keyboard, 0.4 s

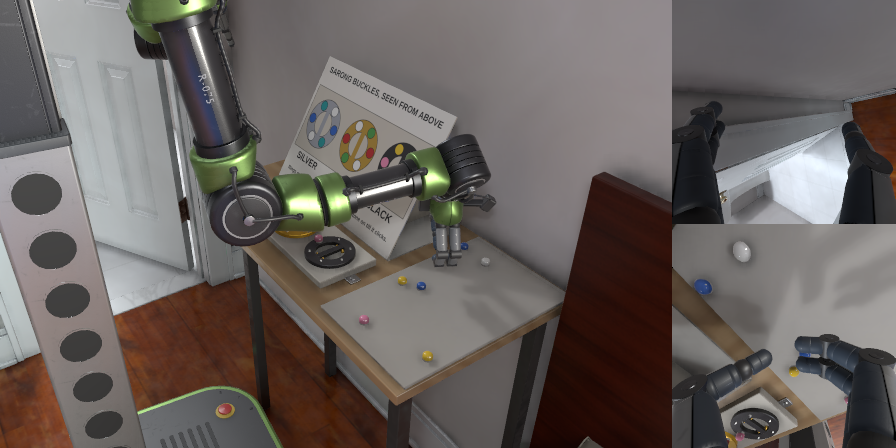R 184 693 967, 0 100 0, 7 0 -100, 22, tips 0 -20 129, 12 19 131, -12 19 130. L -302 490 1813, 9 66 75, 16 73 -66, 126, tips 0 75 145, 12 -74 147, -12 -74 147. Base. Camera 749, 0 54 84, 100 1 0

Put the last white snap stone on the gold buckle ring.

R> d63 f8 w31 e10
